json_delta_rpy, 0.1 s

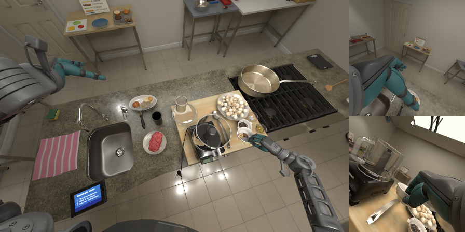R 447 -424 1140, 32 43 -84, 56 63 54, 0, tips 15 41 123, 19 54 126, 4 52 125, -12 57 121. L 473 344 1552, 62 -31 -72, -40 -92 5, 96, tips 15 12 123, 21 -106 124, 4 -106 125, -13 -107 122. Base. Camera 219 10 1850, 41 7 -91, 17 -99 0

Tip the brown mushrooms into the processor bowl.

{"right": {"position": {"x": -2.7, "y": 10.0, "z": 22.4}, "rotation": {"roll": 0.5, "pitch": 0.3, "yaw": 0.0}}}
